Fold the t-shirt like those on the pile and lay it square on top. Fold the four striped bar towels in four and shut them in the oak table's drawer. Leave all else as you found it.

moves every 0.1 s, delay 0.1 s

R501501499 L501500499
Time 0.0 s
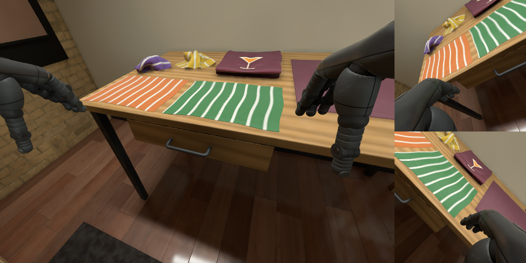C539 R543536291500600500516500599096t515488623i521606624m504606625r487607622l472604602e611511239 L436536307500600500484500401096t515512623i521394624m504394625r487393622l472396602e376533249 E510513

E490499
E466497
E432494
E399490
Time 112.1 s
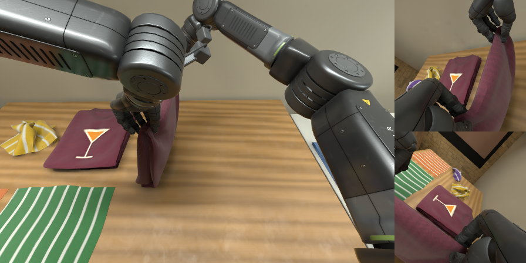C549 R482564363490599500401490501003t517533625i523551626m504552627r487548622l472549610e562536311 L473564316500600500570500429003t517468625i522450626m505450626r487452622l472451609e416497284 E500546

R502464499500515500500 L473464505502513502500
R503465498500516500500 L476466506502514501500
R503469498500517500500 L480470506502515502500
R504474499501517500500e509478494 L488474507502515502500
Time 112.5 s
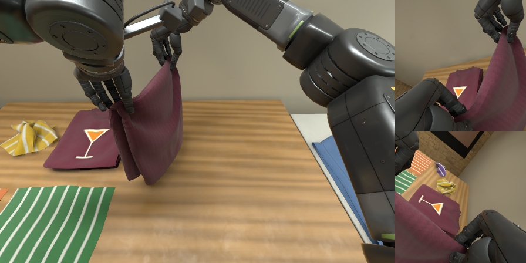C549 R483551363490599502403490523003t516533625i523551626m504552627r487548622l472549610e566528309 L463551319498600503556503417003t518468625i522450626m505450626r487452622l472451609e402499275 E500546

R505479499501516500500e510480493 L495479508503514502500
R510483499500515501500e514484493 L500483510503513502500
R514486498500514502500e518487493 L502486510503513502500
R518487498501514502500 L503487512504514501500
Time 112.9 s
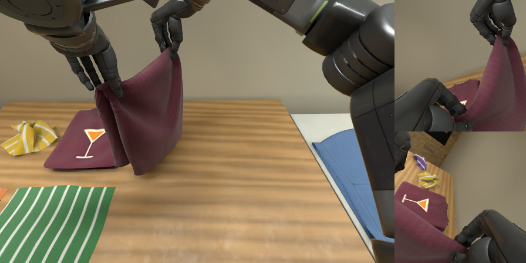C549 R486544363490599505410489543003t515533625i523551626m504552627r487548622l472549610e572521306 L461544323497600507539508408003t518468625i522450626m505450625r487452622l472451609e398501272 E500546

R521488497501514502500 L503488512504513501500
R523488497502515502500 L503488513504513501500
R525489496502515503500 L504489513504513501500
R527491496502514503500 L504491514505514501500
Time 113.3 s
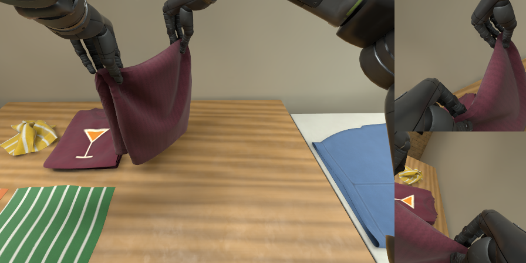C549 R494540362488599510421485560003t515533625i523550626m504552627r487548622l472549610e582517302 L462540329497599512521513403003t518468625i522449626m505450625r487452622l472451609e395504271 E500546

R527492497502514503500 L505492515505514501500
R525493497502514502500e522488485 L505494515504514500500
R523494496502514502500m501487493 L505495516504514500500
R521496495502514501500 L504496515504514500500
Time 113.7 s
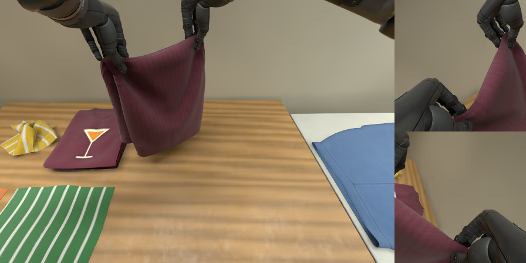C549 R504537362487598515435480573003t515533625i523550626m505552627r487548622l472549610e591513296 L464537336499598518502518402003t519468625i522449626m505450625r487452622l472451609e392508272 E500546

R520497495502515501500 L506497515504514500500
R520497496502515501500 L507497516504514499500
R519496496502515501500 L508497516503514499500
R519497495503514501500 L510497517503514499500
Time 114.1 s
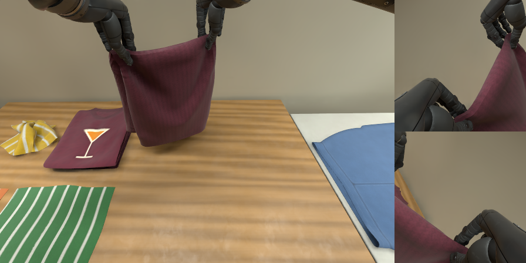C549 R511537361489597520452477585003t515533625i523550626m509552627r487548622l472549610e596509292 L466537343504597523483523404003t519468625i522449626m505451625r487453622l472451609e390512274 E500546

R518498494503514501500 L511498517503514499500
R518498493503514501500 L513498517503515499500
R518498493502514501500e506490489 L513498517503514499500
R517498494502513501500 L512498516503513499500
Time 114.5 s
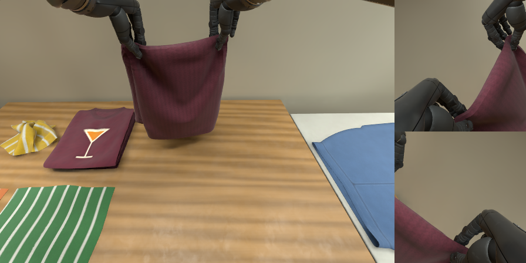C549 R519536359492596526470473591003t515533625i523550626m509552627r487548622l472549610e600506287 L471536350510596525465527410003t519468625i522449626m505451625r487453621l472451609e391515278 E500546

R514498494502512500500 L511498514502511499500
R510499495502509500500 L509499511501509499500
R507498496501506500500 L506499507501507499500
L503499503
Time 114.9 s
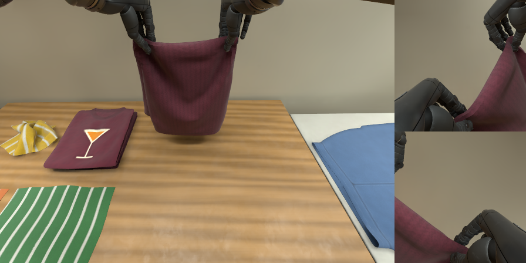C549 R523536358495595529482470594003t514533625i523550626m509552627r487548622l472549610e601504285 L475536355514596525453529416003t519468625i522449626m505451625r487453621l472451609e393518281 E500546

R502499498500501500500
hold
hold
hold
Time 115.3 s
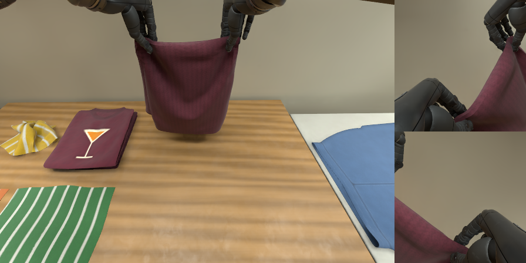C549 R523536357495595529483470594003t514533625i523550626m509552627r487548622l472549610e601504285 L475536356515596525453529417003t519468625i522449626m505451625r487453621l472451609e393518281 E500546

hold
hold
R501499499 L501499499
hold
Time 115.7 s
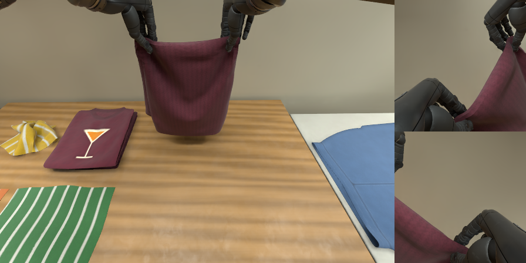C549 R523536357495596529483470594003t514533625i523550626m509552627r487548622l472549610e601504285 L475536356515596525453529417003t519468625i522449626m505451625r487453621l472451609e393518281 E500546

hold
L501498498
hold
hold
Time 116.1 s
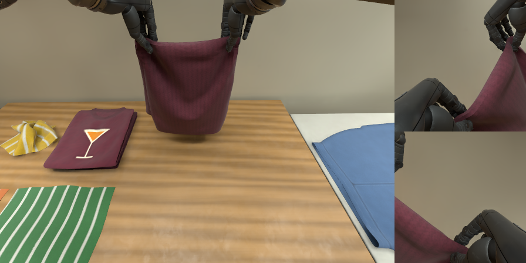C549 R523536357495596529483470594003t514533625i523550626m509552627r487548622l472549610e601504285 L475536356515596525453529417003t519468625i522449626m505451625r487453621l472451609e393518281 E500546

hold
hold
hold
hold
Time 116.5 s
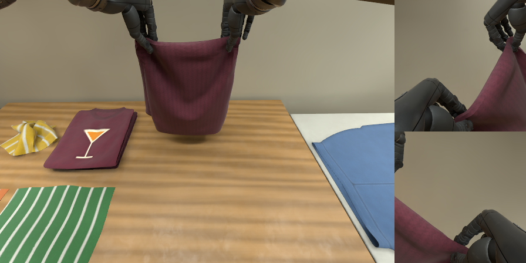C549 R524536357495596529483470594003t514533625i523550626m509552627r487548622l472549610e601504285 L475536356515596525453529417003t519468625i522449626m505451625r487453621l472451609e393518281 E500546

hold
L500499499
B500504500
B500510500
B500519500
B500527500
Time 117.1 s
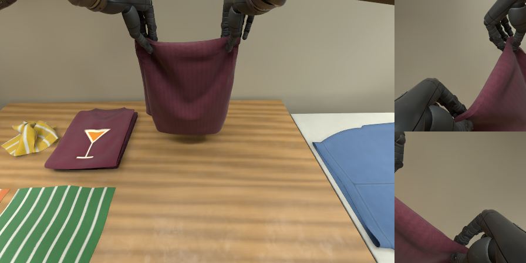C549 R523536357494595529483470594003t514533625i523550626m509552627r487548622l472549610e599504285 L475536356514596525453529417003t519468625i522449626m505451625r487453621l472451609e390518281 E500546

B500535500
B500541500
B500547500
B500552500
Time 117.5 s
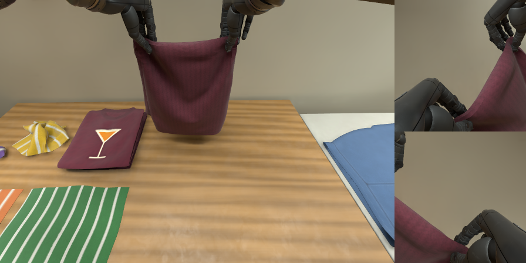C549 R523536357495596529483470594003t514533625i523550626m509552627r487548622l472549610e598504285 L475536356515596525453529417003t519468625i522449626m505451625r487453621l472451609e390518281 E500546

B500558500
B500562500
B500564500
B500566500
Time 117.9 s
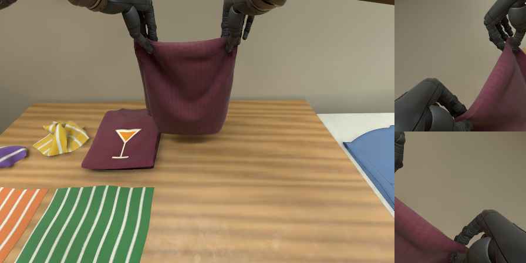C549 R523536357495595529483470594003t514533625i523550626m509552627r487548622l472549610e597504285 L475536356515596525453529417003t519468625i522449626m505451625r487453621l472451609e389518281 E500546

B500566500
B500566500
B500565500
B500563500
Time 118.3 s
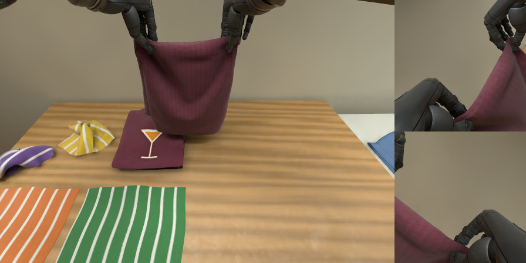C549 R524536357495596529483470594003t514533625i523550626m509552627r487548622l472549610e598504285 L475536356515596525453529417003t519468625i522449626m505451625r487453621l472451609e390518281 E500546

B500559500
B500555500
B500549500
B500543500
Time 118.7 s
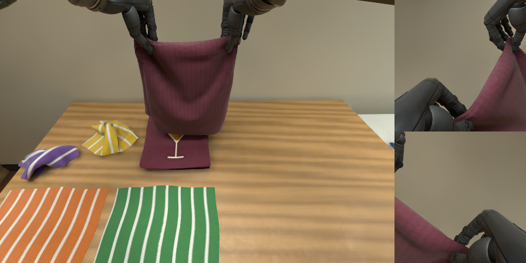C549 R524536357495596529483470594003t514533625i523550626m509552627r487548622l472549610e600504284 L475536356515596525453529417003t519468625i522449626m505451625r487453621l472451609e391518281 E500546

B500536500
B500529500
B500522500
B500513500
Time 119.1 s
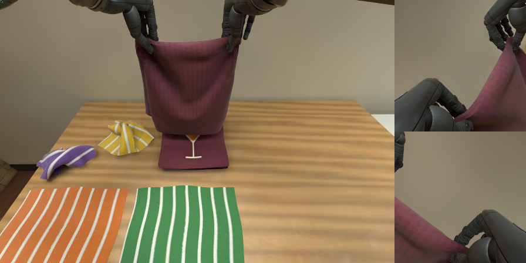C549 R524536357495596529483470594003t514533625i523550626m509552627r487548622l472549610e602505284 L476536356515596525453529417003t519468625i522449626m505451625r487453621l472451609e393518282 E500546

B500506500
hold
hold
hold
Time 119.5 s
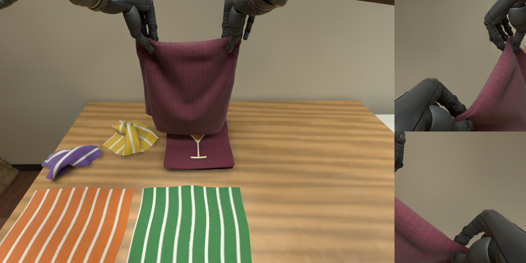C549 R524536357495596529483470594003t514533625i523550626m509552627r487548622l472549610e602505284 L476536356515596525453529417003t519468625i522449626m505451625r487453621l472451609e394518282 E500546

hold
hold
hold
hold
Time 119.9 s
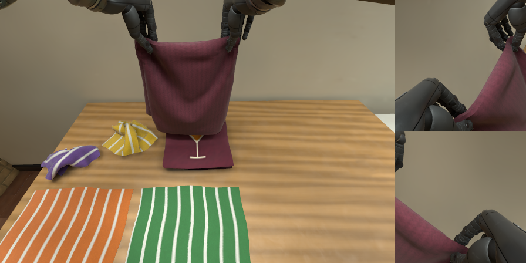C549 R523536357495596529483470594003t514533625i523550626m509552627r487548622l472549610e602504285 L475536356515596525453529417003t519468625i522449626m505451625r487453621l472451609e393518281 E500546

hold
hold
hold
hold
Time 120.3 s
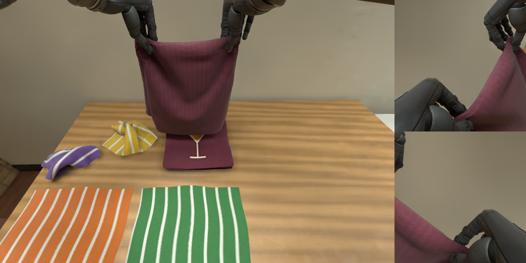C549 R523536357495596529483470594003t514533625i523550626m509552627r487548622l472549610e601504285 L475536356515596525453529417003t519468625i522449626m505451625r487453621l472451609e393518281 E500546

hold
hold
hold
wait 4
R501499505501500500500 L501499505501500500500
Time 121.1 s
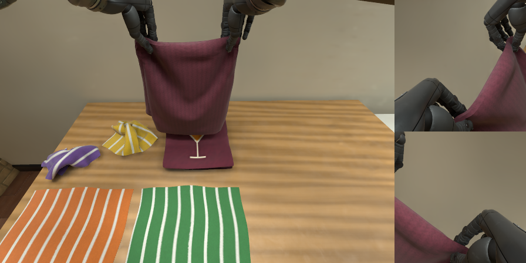C549 R524536357495596529483470594003t514533625i523550626m509552627r487548622l472549610e601504285 L475536356515596525453529417003t519468625i522449626m505451625r487453621l472451609e393518281 E500546

R503499512502500500500 L502499512502500499500
R504500520503500501500 L502500520503500499500
R506500525504500501500 L503500525504501498500
R505501528504500501500 L503501527504501498500
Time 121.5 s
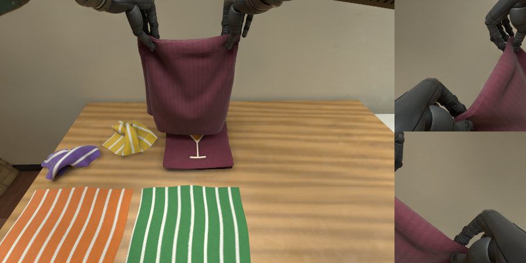C549 R525537365494594532483467593003t514533625i523550626m509552627r487548622l472549610e601507287 L476537363516594528453533418003t519468625i522449626m505451625r487453621l472451609e395519285 E500546

R505501528505500501500 L503501528504500498500
R504501527505500501500e495506508 L502501527504500498500
R504501526505500501500e494505507 L502501527505500498500
R503502527505500501500e493507509 L502502527505500498500e510504510
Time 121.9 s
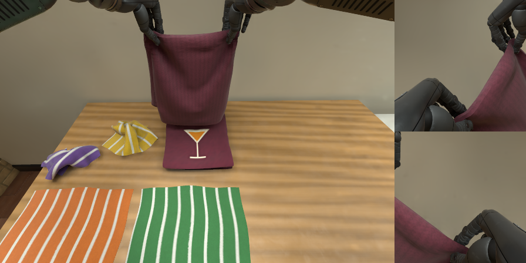C549 R526538377493592538483461591003t515533624i523550626m509552627r487548622l472549610e599509290 L477538375519592533454538420003t519467625i522449626m505451625r487453621l472451609e399522289 E500546

R503503527505500501500e493509510 L501503527505500498500
R503502528505500501500 L500502528504500498500
R502502528505500501500 L499503529504500498500
R502502530505500501500 L500502530505500497500
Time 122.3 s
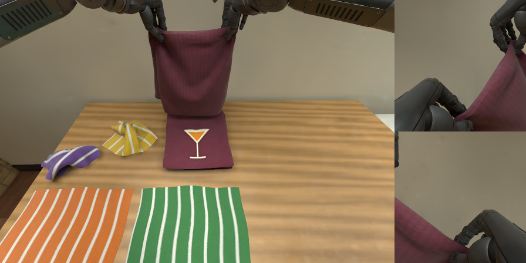C549 R527539389492590543484456588003t515533624i523550626m509553627r487548622l472549610e595513294 L477539387522590538455544422003t519467625i522449626m505451625r487453621l472451609e404525294 E500546

R501502531506500501500 L500503531506500497500t500465485
R501504531506500501500 L500503531506500497500
R501504531506500501500e484510512 L499504531505500497500
R502505530506500501500 L499504530505500497500
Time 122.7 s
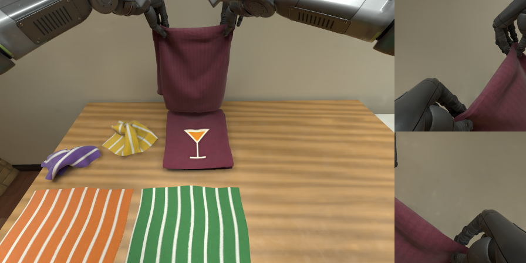C549 R527541402491586550484449585003t515533624i523550626m509553627r487548622l472549610e590518299 L477541400526586544457551426003t520467625i522449626m505451625r487453621l472451609e410530299 E500546

R501505528506500501500 L500505528505500498500
R501507525505500501500 L500506525504499498500
R501508522 L500508521503499498500
R501511517502500501500 L500511517502500499500
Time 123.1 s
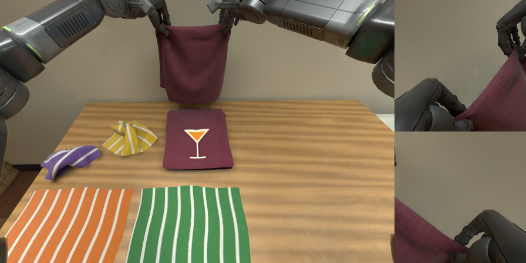C549 R527544413490583555484445582003t515533624i523550626m509553627r487548622l472549610e584523303 L477544411528583548459556428003t520467625i522448626m505451625r487453621l472451609e417535304 E500546

R500513513 L500514513e514510507
R500518509 L500518509
R501520506e494511505 L500520506
R501518503 L500518503
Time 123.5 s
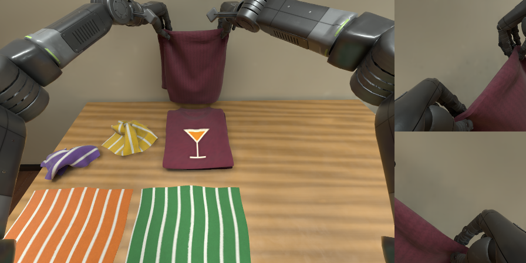C549 R527551417489583555485444581003t515533624i523550626m509553627r487548622l472549610e581527305 L477551416528583549459556428003t520467625i522448626m505451625r487453621l472451609e421539306 E500546

R501513501 L500513501
R500507499 L500505499
hold
hold
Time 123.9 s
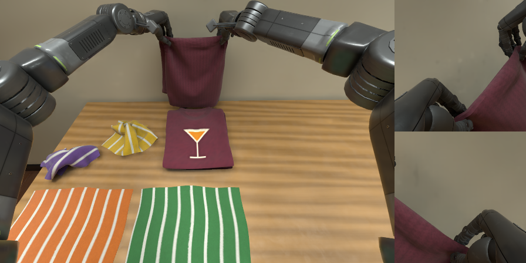C549 R527555418489583555485444581003t515533624i523550626m509553627r487548622l472549610e581529306 L477555417528583549459556429003t520467625i522448626m505451625r487453621l472451609e421541306 E500546

hold
hold
hold
hold
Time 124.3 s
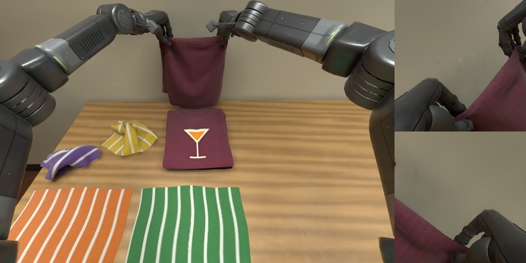C549 R527555418489583555485444581003t515533624i523550626m509553627r487548622l472549610e581529306 L477555417528583549459556428003t520467625i522448626m505451625r487453621l472451609e421541306 E500546

hold
hold
hold
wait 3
R504503497 L503503496
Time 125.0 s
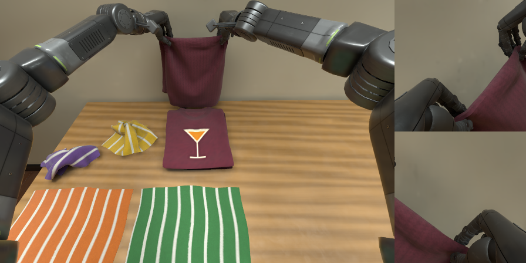C549 R527555418489583555485444581003t515533624i523550626m509553627r487548622l472549610e581529306 L477555417528583549459556428003t520467625i522448626m505451625r487453621l472451609e421541306 E500546

R507507494500501499500 L506507493
R508510489 L507511488
R505511483 L505511483
R503513479 L502511479
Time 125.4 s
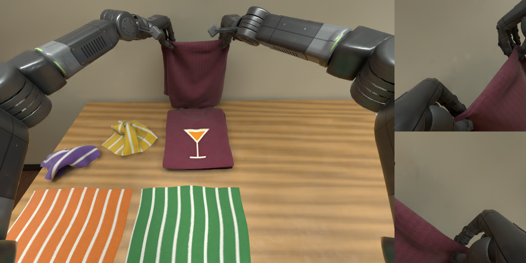C549 R530559415491583555485444581003t515533624i523550626m509553627r487548622l472549610e586530305 L479559413528583549459556428002t520467625i522448626m505450625r487453621l472451609e417541305 E500546

R501513477 L501511476e480496490
R501512477 L501512476e481495489
R501511478 L501513477
R501513478 L501513478500500500500
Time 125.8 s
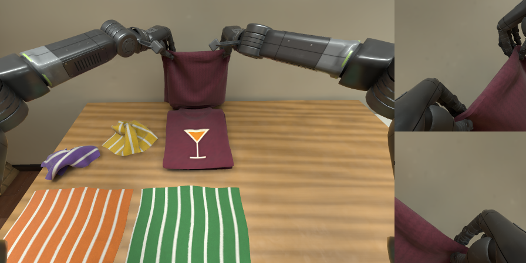C549 R530564407491583556485444581003t515534624i523550626m509553627r487548622l472549610e593533303 L480564405528582549459557429002t520467625i522448626m505450625r487453621l472451609e409540301 E500546

R501514479e513505496 L500515478
R501514479 L500514478
R501513479 L501514478
R500514479 L501513479
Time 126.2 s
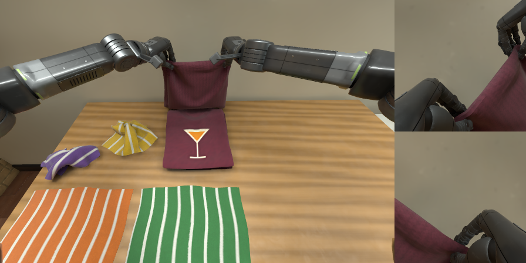C549 R530570398490583556485444581003t515534624i523550626m509553627r487548622l472549610e599535300 L480570397528582549459557429002t520467625i522448626m505450625r487453621l472451609e403545298 E500546

R501514480 L501515479
R501515480 L500515480
R501515480 L500514480
R500515480e508507496 L500514480
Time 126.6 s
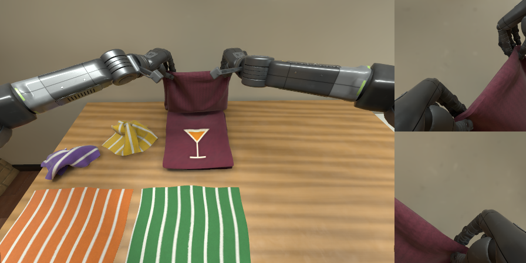C549 R530576391490583556485444581003t515534624i523550626m509553627r487548622l472549610e603539299 L480577389528582549459557429002t520467625i522448626m505450625r487453621l472451609e398551295 E500546

R501515480e508508496 L500515480
R501515481e506508497 L500515481
R501516480e506510497 L500516480
R501515481e507509496 L501515480
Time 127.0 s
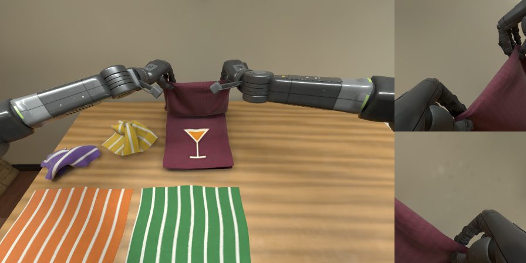C549 R530583383491583556485444581003t515534624i523550626m509553627r487548622l472549610e606542297 L480583381528582549459557429002t520467625i522448626m505450625r487453621l472451609e395557291 E500546

R500516480e507510496 L501516480
R500515480e505510497 L501515481
R501516480e506510496 L500515480
R501515481e506510496 L500515480
